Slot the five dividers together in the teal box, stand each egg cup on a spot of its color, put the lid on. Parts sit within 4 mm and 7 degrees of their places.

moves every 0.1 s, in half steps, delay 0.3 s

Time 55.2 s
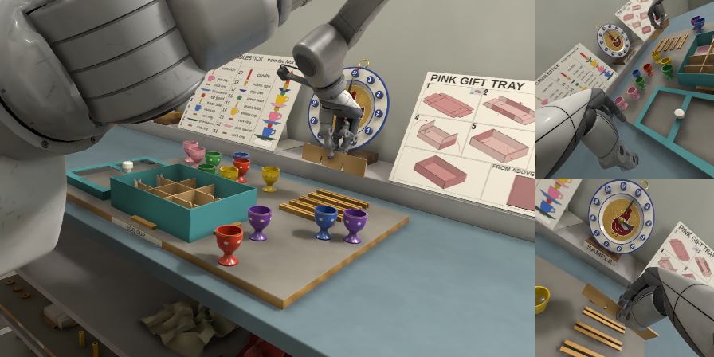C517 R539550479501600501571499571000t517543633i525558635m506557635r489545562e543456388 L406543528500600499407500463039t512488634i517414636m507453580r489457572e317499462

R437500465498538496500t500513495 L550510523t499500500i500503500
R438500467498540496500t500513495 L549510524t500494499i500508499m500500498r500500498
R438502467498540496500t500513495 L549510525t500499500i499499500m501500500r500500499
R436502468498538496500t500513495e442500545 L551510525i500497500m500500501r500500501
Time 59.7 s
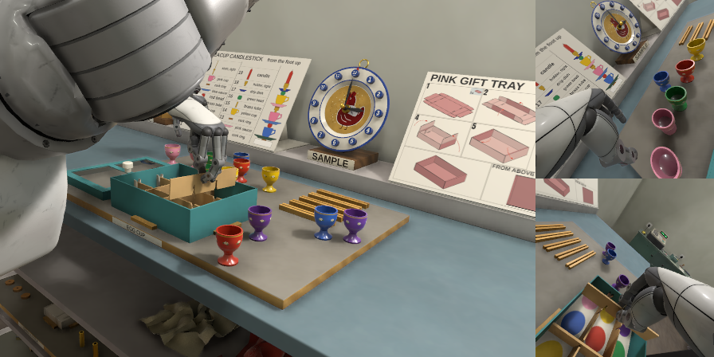C517 R476558447502600491581493442000t517543633i525558635m506557634r489547560e502459420 L451560553500600500407500463033t513483634i516416636m507453580r489457571e375509475

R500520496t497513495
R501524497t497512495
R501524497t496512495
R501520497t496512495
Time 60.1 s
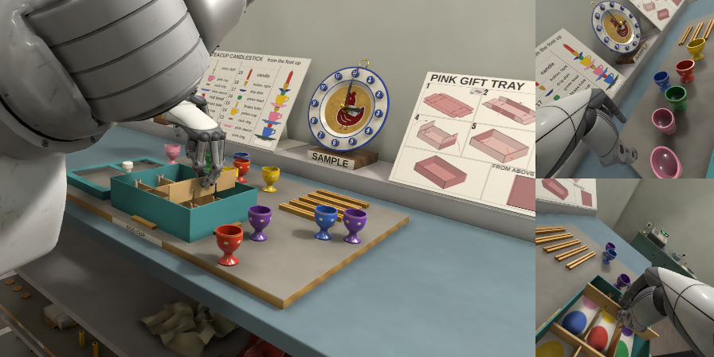C517 R476560447505600496581493441000t517543633i525558635m506557634r489547560e500459420 L451560553500600500407500463033t513483634i516416636m507453580r489457571e375509475

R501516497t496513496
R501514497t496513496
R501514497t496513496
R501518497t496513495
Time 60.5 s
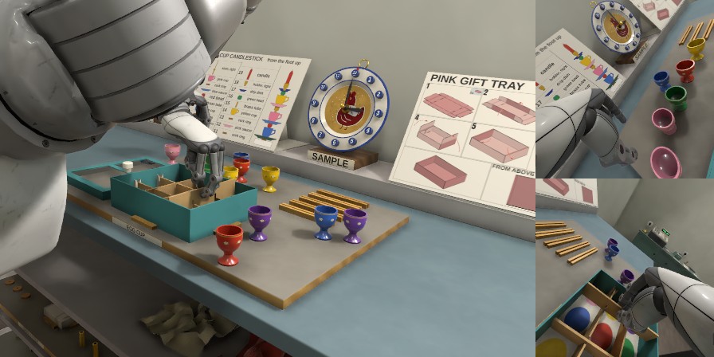C517 R476565447505600496581493441000t517543633i525558635m506557634r489547560e500462422 L451560553500600500407500463033t513483634i516416636m507453580r489457571e375509475

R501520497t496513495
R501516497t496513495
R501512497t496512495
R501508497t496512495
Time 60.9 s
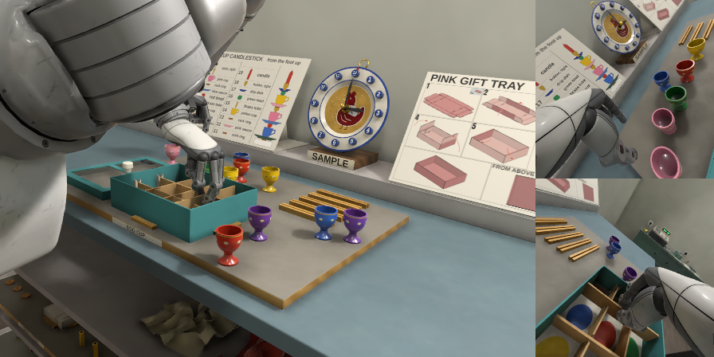C517 R476569447505600496581493441000t517543634i525558635m506557634r489547560e499465423 L451560553500600500407500463033t513483634i516416636m507453580r489457571e375509475

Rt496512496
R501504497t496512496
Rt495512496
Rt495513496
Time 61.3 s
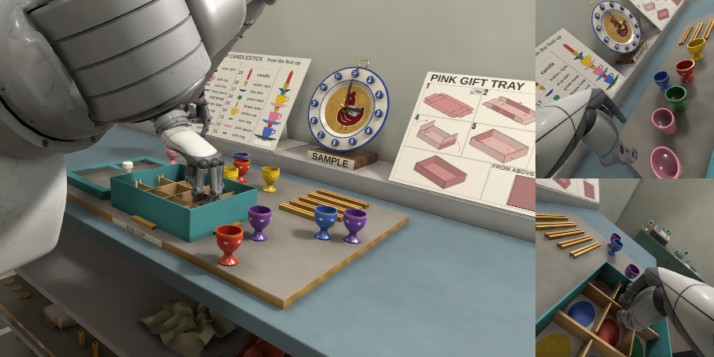C517 R476572447505600496581493441000t517543633i525558635m506557634r489547560e499467424 L451560553500600500407500463033t513483634i516416636m507453580r489457571e375508475

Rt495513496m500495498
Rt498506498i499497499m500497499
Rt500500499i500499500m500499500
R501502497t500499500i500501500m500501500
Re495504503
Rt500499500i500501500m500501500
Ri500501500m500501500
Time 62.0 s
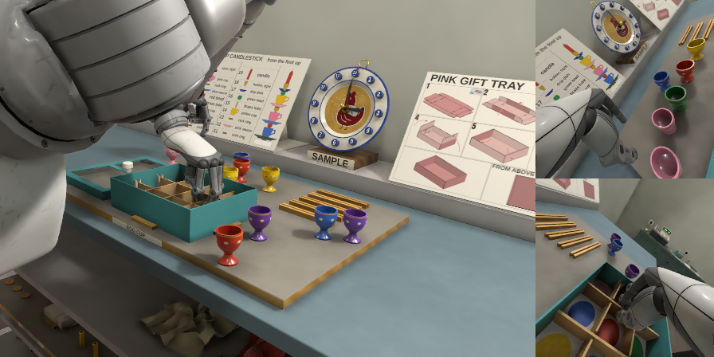C517 R476572447505600496581493441000t517543634i525558635m507557634r489547560e499467424 L451560553500600500407500463033t513483634i516416636m507453580r489457571e375509475

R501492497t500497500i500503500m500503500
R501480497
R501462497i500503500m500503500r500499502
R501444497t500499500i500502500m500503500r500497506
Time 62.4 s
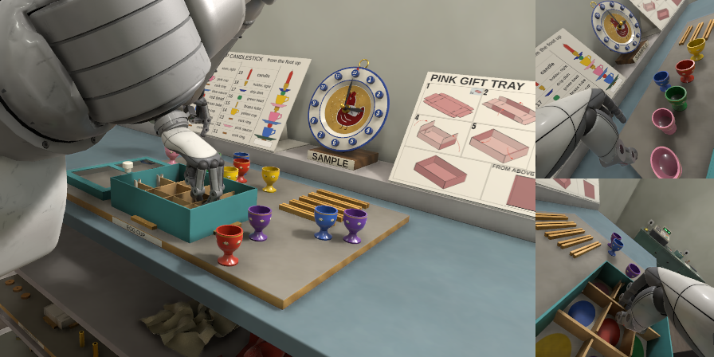C517 R476572447505600496581493441002t517541634i525559635m507559635r489547560e499467424 L451560553500600500407500463033t513483634i516416636m507453580r489457571e375509475

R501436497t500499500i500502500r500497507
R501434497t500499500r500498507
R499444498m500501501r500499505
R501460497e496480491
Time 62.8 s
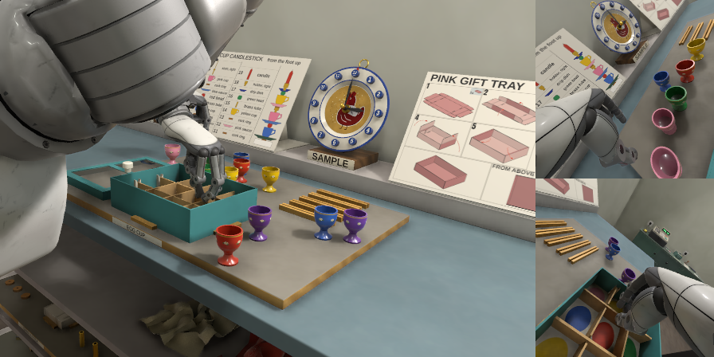C517 R476567447505600496581493441008t517538634i525562635m507562635r489546561e500461422 L451560553500600500407500463033t513483634i516416636m507453580r489457571e375509475

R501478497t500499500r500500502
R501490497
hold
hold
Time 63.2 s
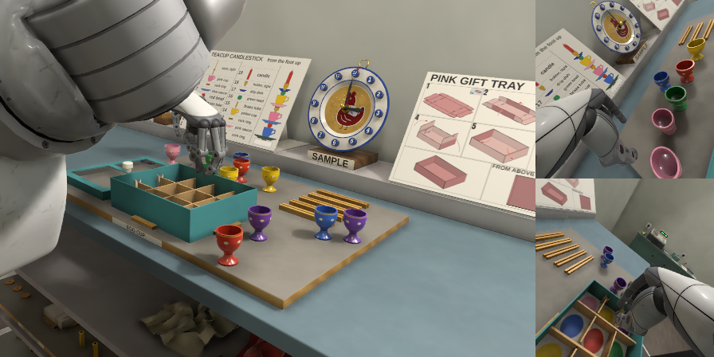C517 R476553447505600496581494441010t516537634i525564635m507564635r489543570e501454418 L451560553500600500407500463033t513483634i516416636m507453580r489457571e375509475

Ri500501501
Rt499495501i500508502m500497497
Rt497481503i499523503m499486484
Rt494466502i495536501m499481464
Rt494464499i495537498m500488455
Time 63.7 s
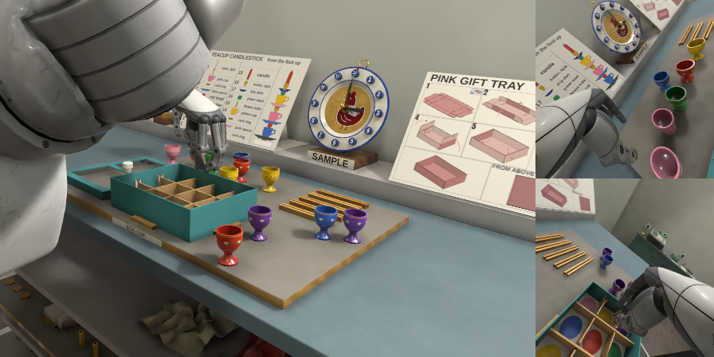C517 R476552447505600496581493441011t516537634i525564635m507564636r489543571e500453417 L451560553500600500407500463033t513483634i516416636m507453580r489457571e375509475

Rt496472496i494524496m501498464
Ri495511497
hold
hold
